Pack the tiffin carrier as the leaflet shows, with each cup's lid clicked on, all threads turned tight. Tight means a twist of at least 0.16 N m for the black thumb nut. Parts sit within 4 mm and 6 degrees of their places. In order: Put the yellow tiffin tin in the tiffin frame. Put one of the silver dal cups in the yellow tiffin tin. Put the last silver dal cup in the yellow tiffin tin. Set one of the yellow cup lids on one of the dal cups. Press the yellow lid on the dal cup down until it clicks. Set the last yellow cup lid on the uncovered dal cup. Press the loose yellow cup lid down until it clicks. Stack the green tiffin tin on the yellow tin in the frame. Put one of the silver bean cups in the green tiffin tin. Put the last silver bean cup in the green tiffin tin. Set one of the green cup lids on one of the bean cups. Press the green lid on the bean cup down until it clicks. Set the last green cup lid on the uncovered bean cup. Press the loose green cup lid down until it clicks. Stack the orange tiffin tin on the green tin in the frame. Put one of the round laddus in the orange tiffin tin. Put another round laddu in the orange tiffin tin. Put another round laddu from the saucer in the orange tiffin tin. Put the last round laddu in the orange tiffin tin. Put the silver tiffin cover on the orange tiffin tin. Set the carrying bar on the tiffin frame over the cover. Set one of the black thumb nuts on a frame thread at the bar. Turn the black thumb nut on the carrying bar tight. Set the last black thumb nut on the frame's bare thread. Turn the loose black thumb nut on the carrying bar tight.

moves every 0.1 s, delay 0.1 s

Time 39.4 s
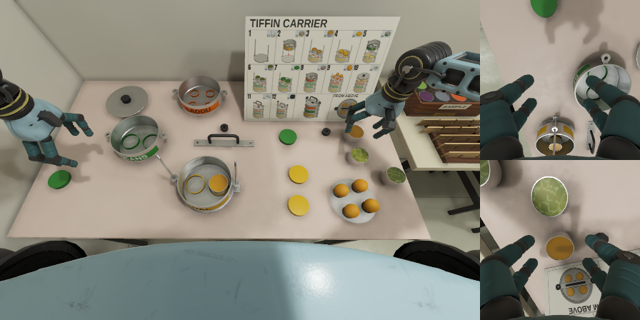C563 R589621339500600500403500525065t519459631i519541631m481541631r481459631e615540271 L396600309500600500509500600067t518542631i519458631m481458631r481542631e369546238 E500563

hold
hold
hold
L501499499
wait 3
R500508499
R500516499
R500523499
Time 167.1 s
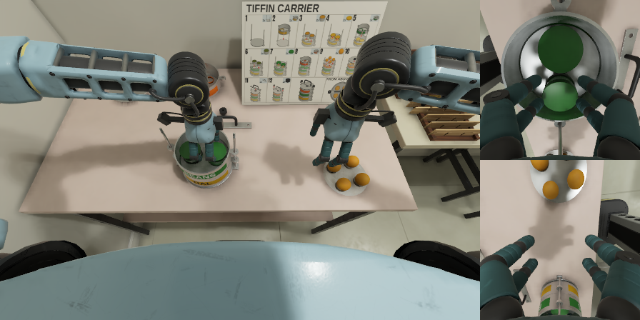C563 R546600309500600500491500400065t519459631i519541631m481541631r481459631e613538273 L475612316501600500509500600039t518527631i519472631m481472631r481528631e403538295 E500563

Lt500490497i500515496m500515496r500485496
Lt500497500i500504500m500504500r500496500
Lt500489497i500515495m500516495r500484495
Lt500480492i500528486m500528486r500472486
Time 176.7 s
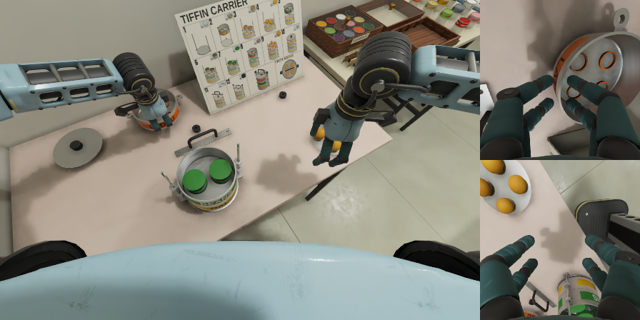C563 R546600309500600500492500400065t519459631i519541631m481541631r481459631e613538273 L432629351489597521455476586017t518517631i519484631m481484631r481517631e391546286 E500563

hold
Lt500495500i500504500m500505500r500495500
hold
Lt500494500i500504500m500505500r500495500
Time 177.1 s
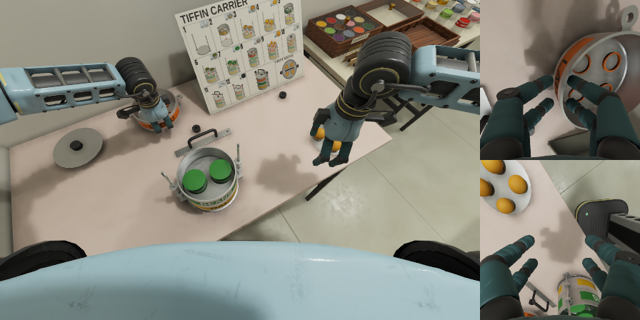C563 R546600309500600500491500400065t519459631i519541631m481541631r481459631e613538273 L432630351489597522455476586013t518514631i519485631m481485631r481515631e391546287 E500563

Lt500494500i500504500m500505500r500495500
Lt500494500i500504500m500505500r500495500
Lt500494500i500504500m500505500r500495500
Lt500499500i500504501m500505500r500495500
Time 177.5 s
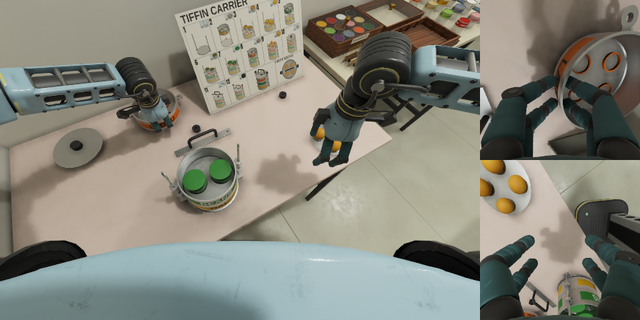C563 R546600309500600500491500400065t519459631i519541631m481541631r481459631e613538273 L432630351489597522455476586002t518508632i519490631m481491631r481509631e391546287 E500563

Li500504501m500501500r500495500
Lt500491496i500510496m500512495r500489495
Lt500476486i500529480m500531479r500469479
Lt500467475i500542461m500544460r500457459
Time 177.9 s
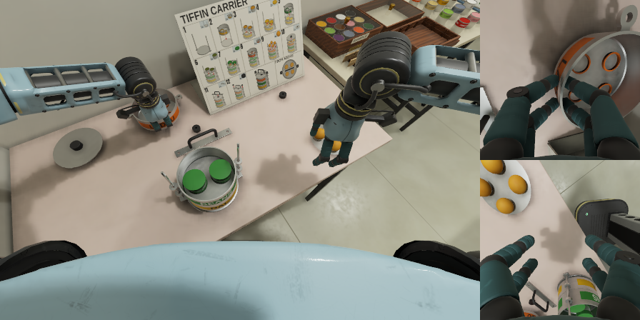C563 R546600309500600500492500400065t519459631i519541631m481541631r481459631e613538273 L432630351489597522455476586000t518506631i519493631m481493631r481506631e391546287 E500563

Lt501465471i500544455m500545453r500455453
Lt501466473i500543457m500544455r500456454
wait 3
L500490499
L500481498
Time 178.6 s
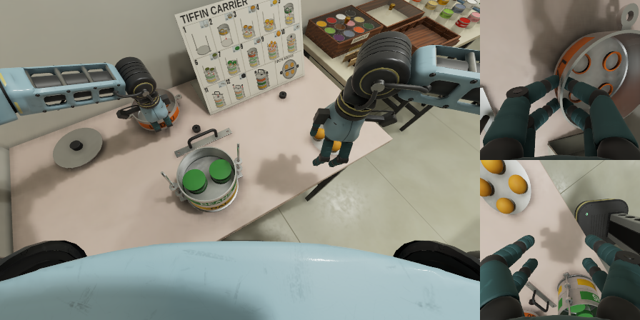C563 R546600309500600500491500400065t519459631i519541631m481541631r481459631e613538273 L432630351489597521455476586000t518505631i519494630m481495630r481506631e391546286 E500563

L502472497499503501500
L504466495498508502500
L509464490496519503500e498482497
L514463486493530504500
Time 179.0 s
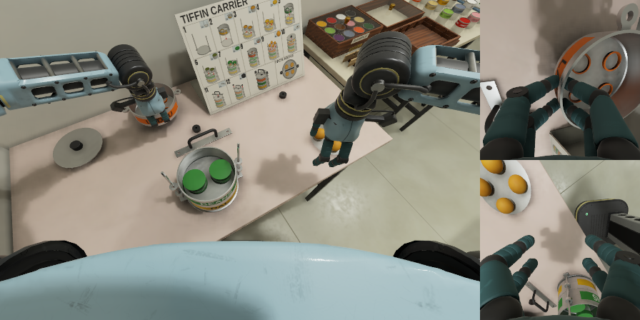C563 R546600309500600500491500400065t519459631i519541631m481541631r481459631e613538273 L433620350489597520462477590000t518505630i519494630m481495630r481506631e390542285 E500563

L517466483491538504500
L518468482490542505500
L517471482491544504500
L516473483491545503500
